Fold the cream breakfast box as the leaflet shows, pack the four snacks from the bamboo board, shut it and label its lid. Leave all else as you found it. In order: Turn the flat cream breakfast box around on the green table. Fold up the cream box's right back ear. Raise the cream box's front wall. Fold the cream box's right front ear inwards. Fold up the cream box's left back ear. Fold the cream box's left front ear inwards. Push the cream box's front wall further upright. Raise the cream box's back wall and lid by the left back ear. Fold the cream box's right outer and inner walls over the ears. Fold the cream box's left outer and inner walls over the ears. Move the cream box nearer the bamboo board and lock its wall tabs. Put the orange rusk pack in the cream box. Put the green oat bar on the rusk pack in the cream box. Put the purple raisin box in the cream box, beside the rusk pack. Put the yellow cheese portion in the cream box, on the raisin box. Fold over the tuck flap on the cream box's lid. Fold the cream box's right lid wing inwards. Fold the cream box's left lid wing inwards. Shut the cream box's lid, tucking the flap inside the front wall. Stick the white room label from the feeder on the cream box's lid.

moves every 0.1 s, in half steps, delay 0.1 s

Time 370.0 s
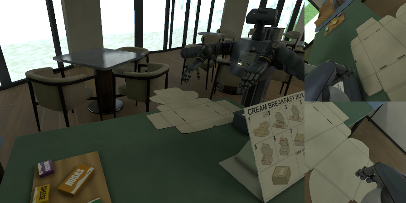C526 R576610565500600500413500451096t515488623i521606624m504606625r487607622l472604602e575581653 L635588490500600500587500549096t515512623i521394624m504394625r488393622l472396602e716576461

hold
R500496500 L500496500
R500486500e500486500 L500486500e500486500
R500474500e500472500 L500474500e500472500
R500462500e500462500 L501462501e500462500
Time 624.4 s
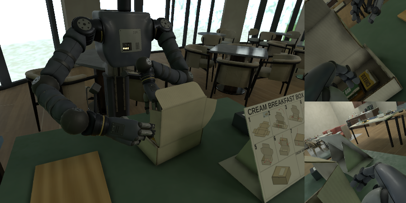C526 R494589384548553570585490448039t515520624i524574625m506573625r490541565l478539559e397570421 L506602430499600493453506588047t515484624i524422625m506422625r490460566l479461559e554585503

R462500527470484514500 L589478559483530502500
R463500528467484514500 L591478558484530504500
R465500527467486514500 L590480551485528508500
R468502530470488514500 L589484541485526513500
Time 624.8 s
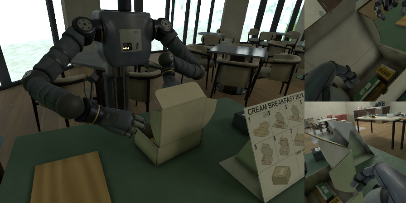C526 R484590390533575557592489462039t515520624i524574625m506573625r490540566l479539559e388566421 L528596443491598480475517595047t515484624i524422625m506422625r490460566l479461559e575580530

R473504536470494514500 L588486528486522521500
R481506542471500516500 L585490519488520525500
R492508548472508517500 L584492512489520529500
R502510552474514516500 L585494507491520532500
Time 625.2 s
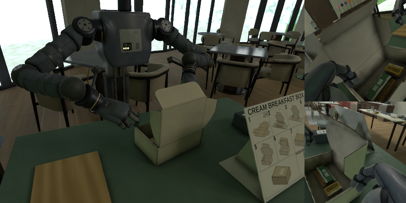C526 R481592397525588542592491463039t515520624i524574625m506573625r490540566l479539559e378561424 L543594446473593476486521597047t515484624i524422625m506422625r490460566l479461559e587566554

R506508554475518514500 L582494504491516532500
R510508553477520513500 L576494503490514531500e507470531
R512510554477520513500 L575496502492514529500e494506517
R512512557477522513500 L576498501491516532500e487528501
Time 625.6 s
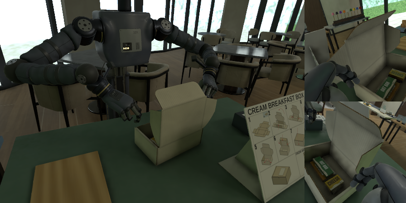C526 R482594408520596522587493452039t515520624i524574625m506573625r490540566l479539559e373558426 L560593447451583475491524597047t515484624i524422625m506422625r490460566l479461559e589559562

R516512559475524514500 L571498492493514534500
R521512559475524514500 L562502479496510534500
R533514557477524510500 L547508462500504535500
R548516556483522508500e591570496 L534514448504496534500
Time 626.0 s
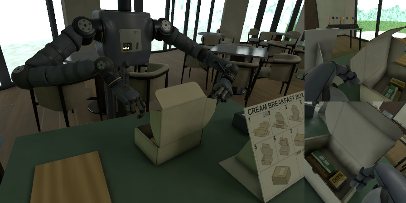C526 R487597420512599502578491439039t515520624i524574625m506573625r490540566l479539559e382568426 L572593443429567476492525596047t515484624i524422625m506422625r490460566l479461559e586567554

R567518555487522504500e615574501 L527518438511492533500
R581518553490520501500e628572510 L522524432514490533500
R590520554492520500500e634566522 L522524429514488533500
R591520555492518500500e633554530 L520524430514488533500
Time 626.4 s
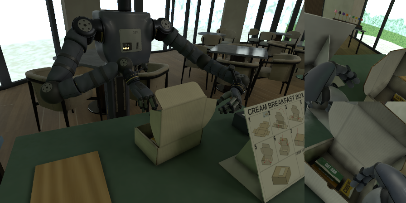C526 R503601431511599492568487428039t515520624i524574625m506573625r490540566l479539559e408583428 L577596429416549476480513597047t515484624i524422625m506422625r490460566l479461559e583572536

R592520557493518498500e630542538 L515518443510490526500
R594520555493518498500e624532544 L506512465506494516500
R569514543494514500500e590518537 L503504486504496507500
R532506523 L503500497
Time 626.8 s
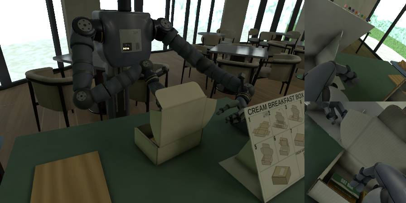C526 R521605442510599486558483421039t515520624i524574625m506573625r490540566l479539559e433590436 L579599420411538475474504597047t515484624i524422625m506422625r490460566l479461559e580573525

hold
hold
hold
hold
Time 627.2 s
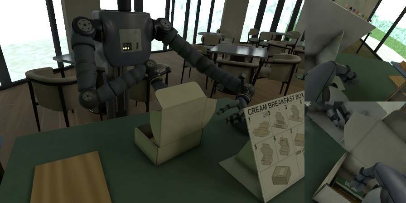C526 R522605443510599486558483420039t515520624i524574625m506573625r490540566l479539559e434590437 L579599420411538474474504596047t515484624i524422625m506422625r490460566l479461559e580573525

hold
R500498503 L501500501
R498496504
L500500500
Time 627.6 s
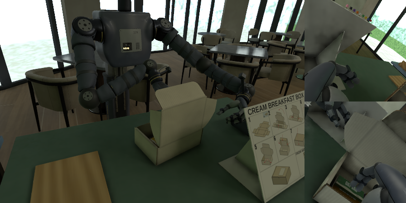C526 R522605443510599486558483420039t515520624i524574625m506573625r490540566l479539559e434590437 L579599420411538474474504596047t515484624i524422625m506422625r490460566l479461559e580573525

hold
hold
hold
R502524493500502500500t500504500i500496500m500496500
R505546487500504500500
